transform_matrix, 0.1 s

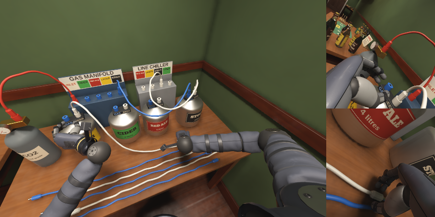R 490 -241 23, 3 -25 -97, 99 -15 7, 28, tips 13 23 125, 24 66 125, 6 66 125, -10 41 66, -22 39 60. L 561 271 282, 97 20 -17, 17 -98 -14, 23, tips 15 -28 124, 24 -66 125, 6 -65 125, -10 -40 66, -21 -39 59. Base. Camera 129 -22 683, 71 -20 -68, -27 -96 0
right matrix: 0.168 0.985 0.033 0.490 0.957 -0.154 -0.247 -0.241 -0.238 0.073 -0.968 0.023; gripper: 0.028; thumb: 0.013 0.023 0.125; index: 0.024 0.066 0.125; middle: 0.006 0.066 0.125; ring: -0.010 0.041 0.066; little: -0.022 0.039 0.060
left matrix: 0.196 0.172 0.965 0.561 -0.104 -0.975 0.195 0.271 0.975 -0.139 -0.174 0.282; gripper: 0.023; thumb: 0.015 -0.028 0.124; index: 0.024 -0.066 0.125; middle: 0.006 -0.065 0.125; ring: -0.010 -0.040 0.066; little: -0.021 -0.039 0.059
base: 0.000 0.000 0.000

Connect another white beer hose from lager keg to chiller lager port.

right matrix: 0.168 0.985 0.033 0.491 0.956 -0.154 -0.249 -0.242 -0.240 0.073 -0.968 0.016; gripper: 0.026; thumb: 0.014 0.026 0.125; index: 0.023 0.066 0.125; middle: 0.006 0.067 0.125; ring: -0.010 0.041 0.065; little: -0.021 0.039 0.060
left matrix: 0.197 0.172 0.965 0.562 -0.105 -0.975 0.195 0.271 0.975 -0.140 -0.174 0.282; little: -0.022 -0.039 0.058
